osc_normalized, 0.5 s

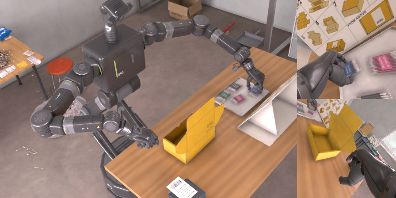R 468 -228 170, 14 11 -98, 75 64 18, 39, tips 15 9 124, 15 84 125, 6 44 74, -10 40 66, -22 39 59. L 533 534 18, 1 -2 -100, -100 -7 -1, 33, tips 15 -14 124, 15 -79 125, 6 -44 67, -9 -40 59, -21 -40 54. Base. Camera 1311 -856 1381, -59 46 -66, 69 71 -11

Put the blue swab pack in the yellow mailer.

[0.004, 0.004, -0.001, 0.000, 0.000, 0.000, 0.19, 0.000, 0.000, 0.000, 0.000, 0.000, 0.000, 0.000, 0.000, 0.000, 0.000, 0.000, 0.000, 0.000, 0.000, 0.000, 0.004, 0.000, 0.151, 0.000, 0.000, 0.000, 0.63, 0.000, 0.000, 0.000, 0.000, 0.000, 0.000, 0.000, -0.007, -0.014, -0.006, -0.006, -0.008, -0.002, -0.007, -0.011, 0.000, 0.000, 0.000]
